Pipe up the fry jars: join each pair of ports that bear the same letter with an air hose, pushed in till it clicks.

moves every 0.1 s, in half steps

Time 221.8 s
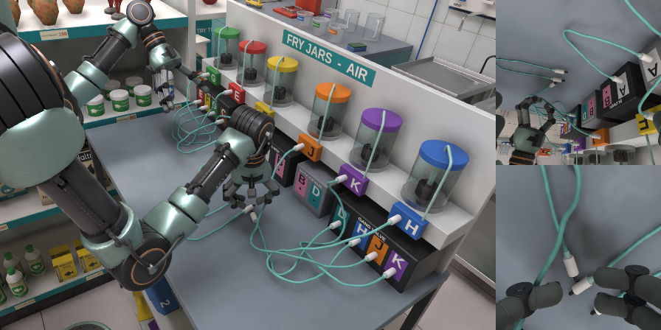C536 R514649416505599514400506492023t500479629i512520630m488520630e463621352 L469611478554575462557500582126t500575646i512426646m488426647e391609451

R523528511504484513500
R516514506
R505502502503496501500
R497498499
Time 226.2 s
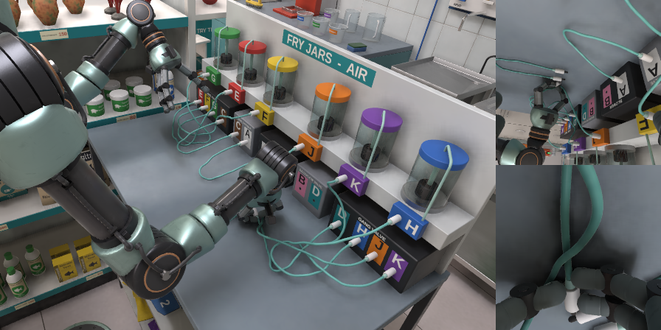C536 R517664421490595529404499472005t500482630i512503631m488506632e468620347 L469611478554575462557500582126t500575646i512426646m488426647e391609451

R504478498500510500500m500483489
R512470501498518501500t500521487i500486490m500482489
R520470504498528501500
R524476504496532502500
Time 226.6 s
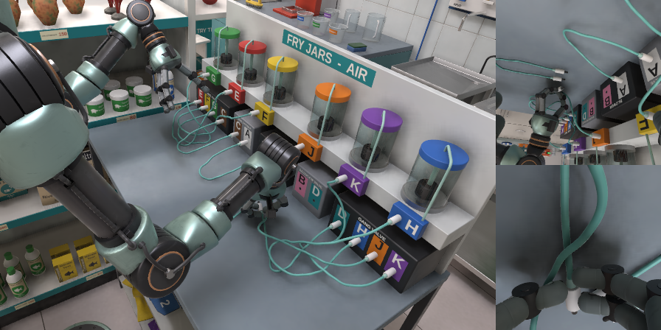C536 R521659421494595529401498488005t500483631i512503632m488507633e470619348 L469611478554575462557500582126t500575646i512426646m488426647e391609451

R526480503496536500500t500521486i500484489m500481488
R528486502496536500500
R528488502496536500500
R527490500496536500500
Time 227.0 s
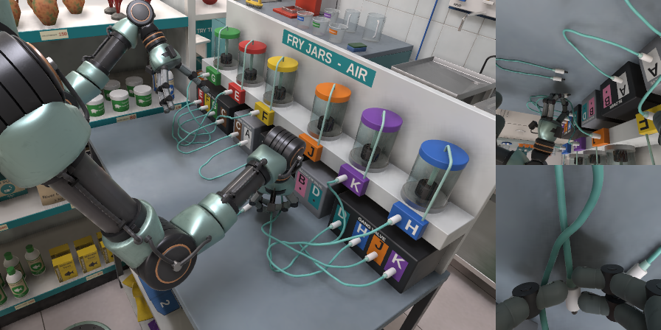C536 R527657422501596526401497515005t500483631i512503632m488507633e472618350 L469611478554575462557500582126t500575646i512426646m488426647e391609451

R525492501497536499500
R528492502497538499500
R527494500496536500500
R527496500496536500500
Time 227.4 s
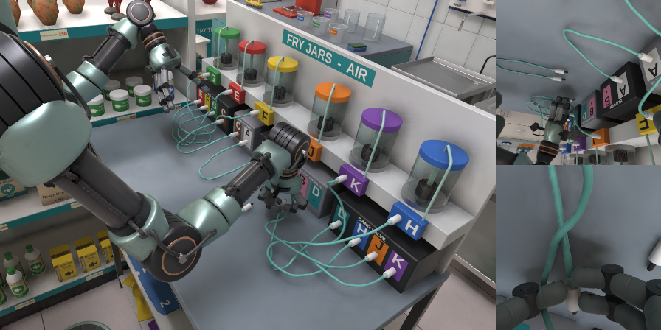C536 R534656422508597522409498541005t500483631i512503632m488507633e474616353 L469611478554575462557500582126t500575646i512426646m488426647e391609451

R527498500496536500500
R529498500496536500500
R528498498496536500500
R529498500496536502500
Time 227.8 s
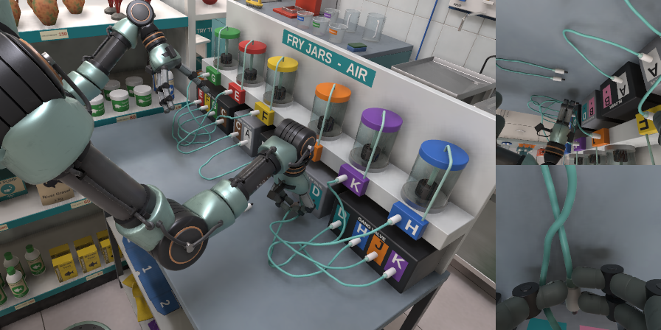C536 R540656422513598517424499564005t500483631i512503632m488507633e476614357 L469611478554575462557500582126t500575646i512426646m488426647e391609451

R531500501496536502500
R532500502497530499500
R529500504497522499500
R520500506500512500500
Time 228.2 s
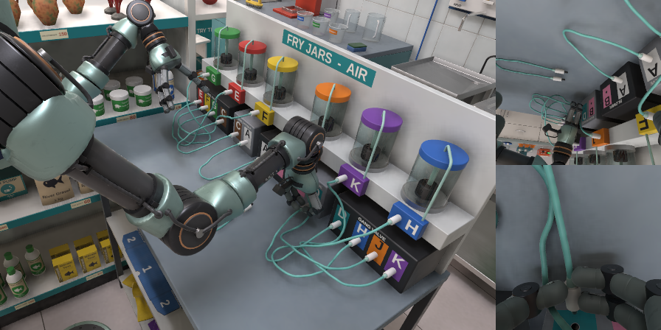C536 R547656423515598512438500579005t500483631i512503632m488507633e480611362 L469611478554575462557500582126t500575646i512426646m488426647e391609451

R508498503500504500500
hold
hold
hold
R482506500503508501500
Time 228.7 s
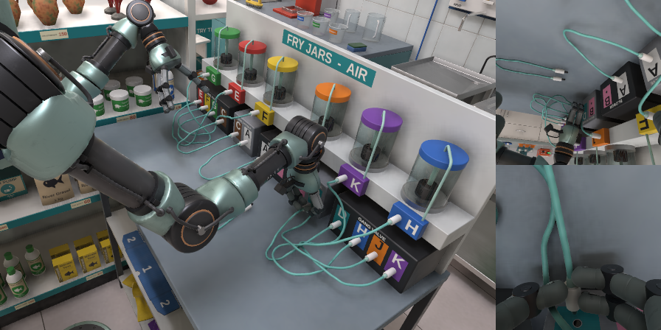C536 R548656423515598512439500579005t500483631i512503632m488507633e481610363 L469611478554575462557500582126t500575646i512426646m488426647e391609451

R465516501503514501500
R467526500501512502500
R479528499501506502500
R490520498
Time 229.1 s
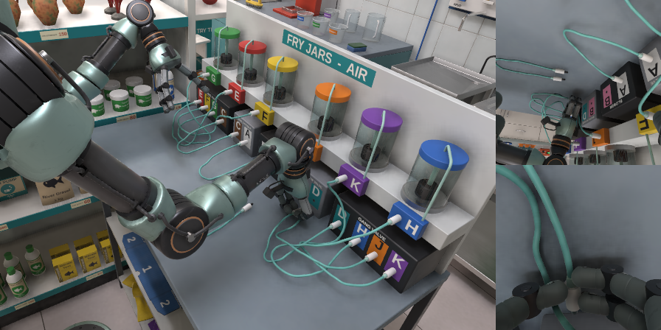C536 R542662423515598512445498584005t500483631i512503632m488507633e476613362 L469611478554575462557500582126t500575646i512426646m488426647e391609451

hold
R499500498
hold
Rt500521486m500480487
Rt500516490i500491492m500488491
Rt500505497i500505497m500502496
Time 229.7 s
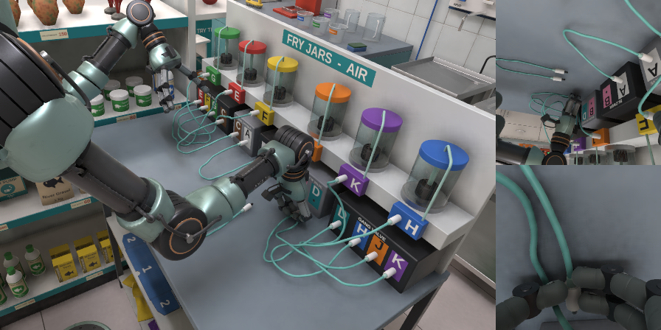C536 R542663423515598512445498584005t500483631i512504632m488507633e476614362 L469611478554575462557500582126t500575646i512426646m488426647e391609451

Rt500497498i500515498m500511497
Rt500495499i500516499m500512498
Rt500493500m500511499
Rt500495501i500505501m500505501
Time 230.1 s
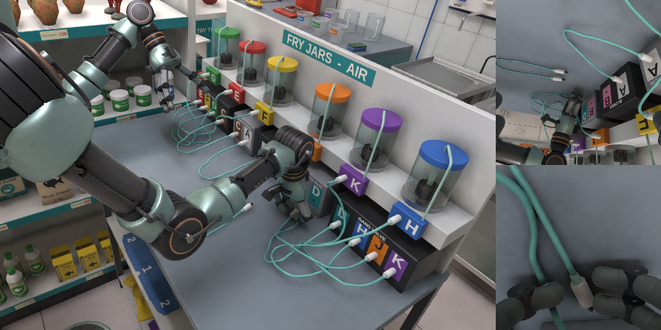C536 R542663423515598512445498584022t500480629i512519630m488520630e476614362 L469611478554575462557500582126t500575646i512426646m488426647e391609451

Rt500496501
hold
R500502496m500499500
R503506492
R501512493
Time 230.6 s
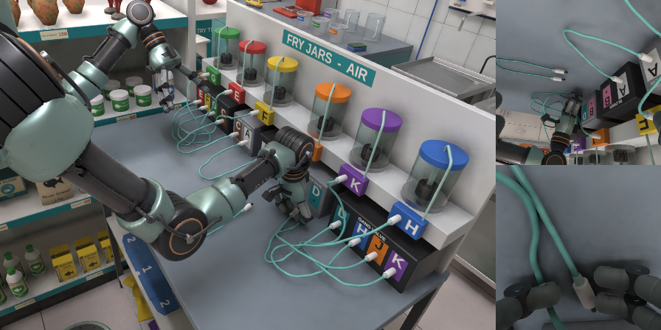C536 R542663423515598512445498584024t500478629i512520631m488520631e476614361 L469611478554575462557500582126t500575646i512426646m488426647e391609451

R500514496t500499502
hold
hold
hold
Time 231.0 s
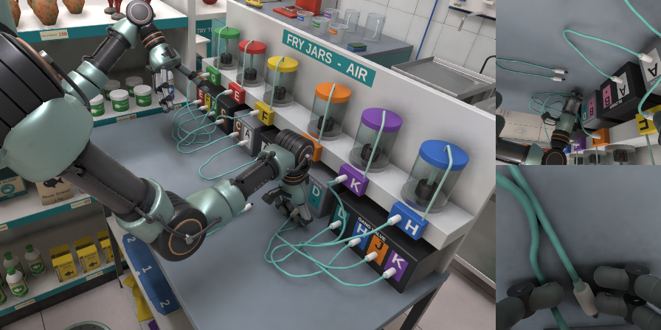C536 R542665423515598512445498584022t500480628i512520631m488520631e476614361 L469611478555575462557500582126t500575646i512426646m488426647e391609451

R501496502500490500500t500499501i500498499m500498499
R500492509500478500500t500503499i500495498m500495498
R494494516501472502500t500501500i500498499m500498499
R491496522501474502500t500504499i500496499m500496499
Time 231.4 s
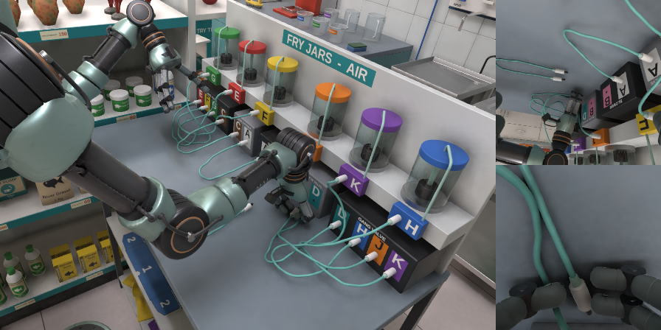C536 R542664425513598514434498576017t500482628i512517630m488517630e476613362 L469611478554575462557500582126t500575646i512426646m488426647e391609451

R485496525500484500500t500498502i500501501m500501501
R483500524m500502501
R490504511t500497502
R496506502t500498502
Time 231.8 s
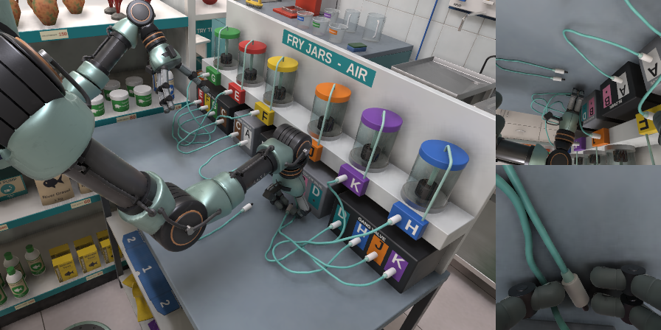C536 R540664429512598514429498571020t500481629i512517630m488518630e475613366 L469611478554575462557500582126t500575646i512426646m488426647e391609451

hold
hold
hold
hold
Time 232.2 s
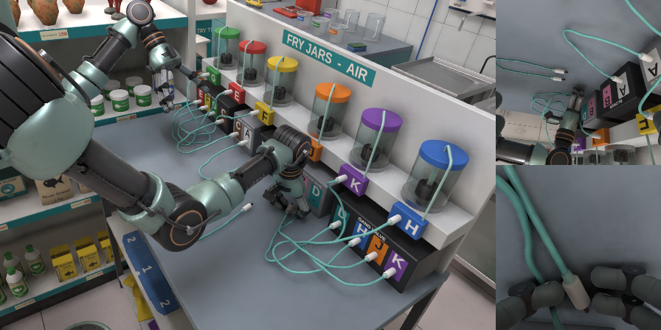C536 R540665429512598514429498571020t500480630i512518631m488518630e475613365 L469611478554575462557500582126t500575646i512426646m488426647e391609451

R499500498500490500500
R500498496500480500500t500499500
R500498496502476499500t500500499
R501498497502474499500
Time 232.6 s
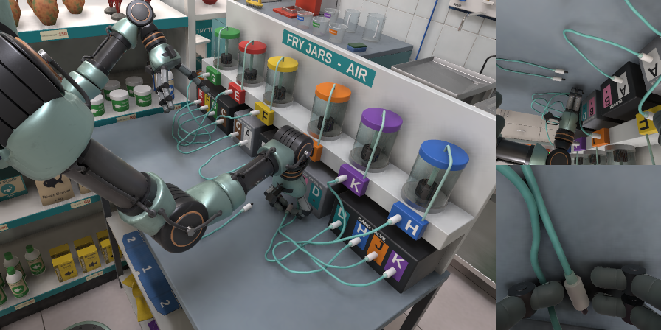C536 R540665429511598516422499562020t500480630i512518631m488518630e476613364 L469611478554575462557500582126t500575646i512426646m488426647e391609451

R501498497500476500500
R501498497500476500500t500500501
R499500498500476500500
R499500498500478500500
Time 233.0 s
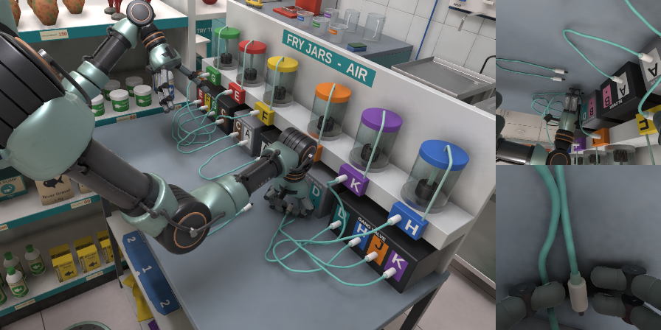C536 R540665428508598518412499547019t500481629i512518631m488518630e477612364 L469611478554575462557500582126t500575646i512426646m488426647e391609451

R499500498500486500500
Rt500499501
hold
hold
Rt500504500i500495500m500495500
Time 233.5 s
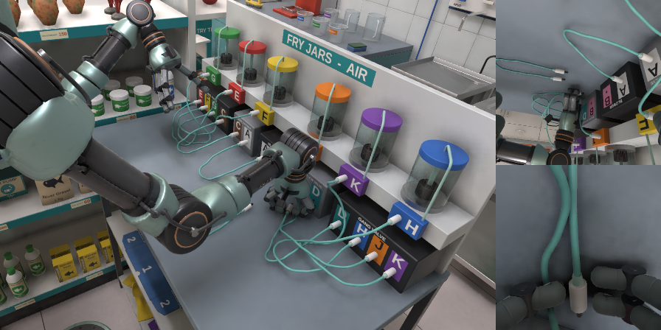C536 R540665428507598518409499541019t500482629i512518631m488518630e478612364 L469611478554575462557500582126t500575646i512426646m488426647e391609451

hold
Rt500504500i500495500m500495500
Rt500503500i500495500m500495500
Rt500503500i500495500m500495500
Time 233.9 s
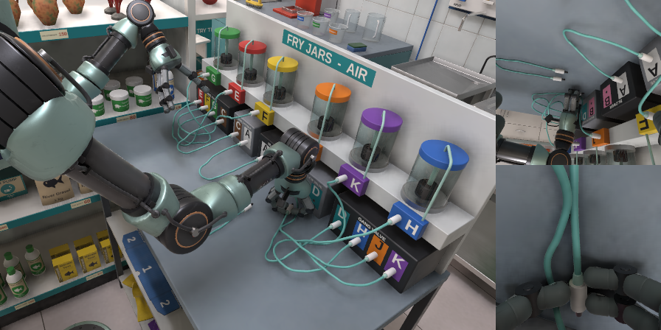C536 R541665428507598518409499541009t500486629i512511631m488512631e478612364 L469611478554575462557500582126t500575646i512426646m488426647e391609451

Rt500498500i500495500m500501500
Rt500502499i500497499m500497499
Rt500510494i500492495m500492495
Rt500516490i500488492m500487492
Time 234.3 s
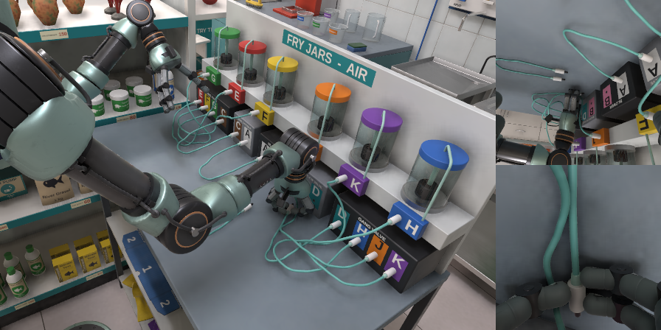C536 R540665428507598518409499541007t500486629i512509631m488511630e478612364 L469611478554575462557500582126t500575646i512426646m488426647e391609451

Rt500517489i500487491m500486492
R499490498501502502500i500486491
R500476496500508500500t500517489m500485492
R503468492499516498500
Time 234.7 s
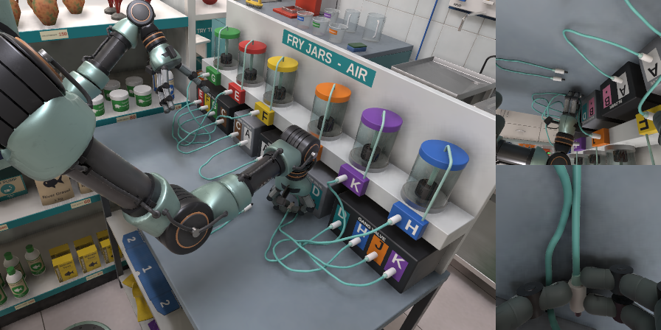C536 R541662428507598518411499545006t500487629i512509631m488511631e478612363 L469611478554575462557500582126t500575646i512426646m488426647e391609451

R507470486499526498500
R510476484500532500500
R512482483500536500500
R512486483499536498500
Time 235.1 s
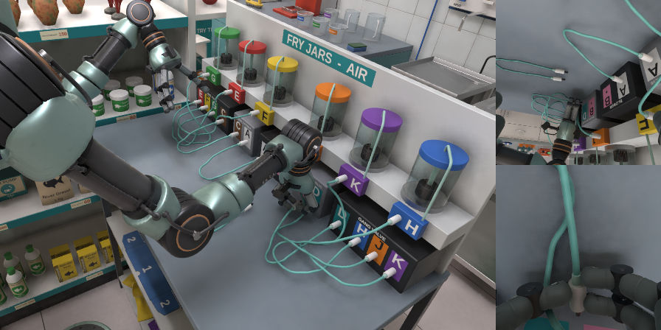C536 R543658424512598515424499565006t500487629i512509631m488511631e479612362 L469611478554575462557500582126t500575646i512426646m488426647e391609451

R513488485499536498500
R515490490499530498500
R519492498500520500500
R514494502500512500500
